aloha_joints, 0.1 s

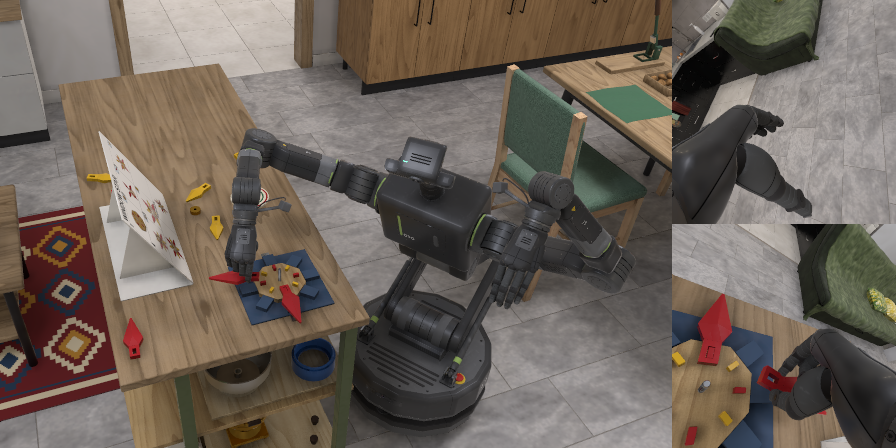R joints 146 66 -107 103 102 -65 6, 580 -292 855, 0 -1 -100, 86 51 -1, 10, tips 15 28 124, 16 60 125, 7 45 63, -10 42 56, -22 41 51. L joints 163 60 -80 95 99 -110 37, 460 327 1083, 0 0 -100, -100 0 0, 96, tips 15 12 123, 21 -106 124, 4 -106 125, -13 -107 122, -28 -104 102. Torso joints 64. Base. Camera 1586 548 2103, -67 -39 -63, -54 84 5
[2.837, 1.050, -1.399, 1.662, 1.729, -1.928, 0.651, 1.00, 0.015, 0.012, 0.123, 0.021, -0.106, 0.124, 0.004, -0.106, 0.125, -0.013, -0.107, 0.122, -0.028, -0.104, 0.102, 2.552, 1.153, -1.864, 1.789, 1.786, -1.127, 0.102, 0.10, 0.015, 0.028, 0.124, 0.016, 0.060, 0.125, 0.007, 0.045, 0.063, -0.010, 0.042, 0.056, -0.022, 0.041, 0.051, 0.064, 0.000, 0.000, 0.000]

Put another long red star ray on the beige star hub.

[2.837, 1.049, -1.400, 1.662, 1.729, -1.928, 0.651, 1.00, 0.015, 0.012, 0.123, 0.021, -0.106, 0.124, 0.004, -0.106, 0.125, -0.013, -0.107, 0.122, -0.028, -0.104, 0.102, 2.501, 1.183, -1.830, 1.759, 2.012, -1.150, -0.323, 0.00, 0.019, 0.063, 0.109, 0.022, 0.028, 0.109, 0.007, 0.045, 0.063, -0.010, 0.042, 0.056, -0.021, 0.041, 0.051, 0.064, 0.000, 0.000, 0.000]
